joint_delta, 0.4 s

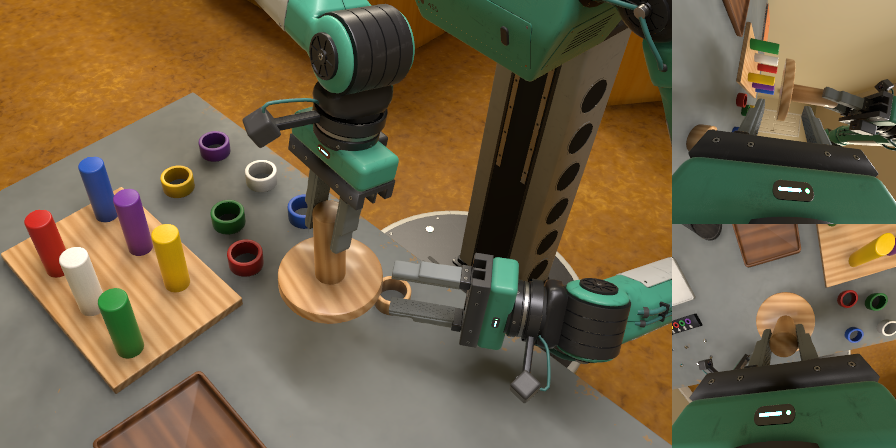R joints 103 -9 -95 76 -87 85 -94, 552 201 230, 19 0 -98, -1 -100 0, 34. L joints -12 27 14 122 101 -50 29, 498 265 145, 64 -77 0, 0 0 100, 55. Torso joints 632. Camera 869 614 791, -43 -54 -73, -78 62 0

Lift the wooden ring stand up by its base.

R500500500500500500500490 L543494447489450527529500
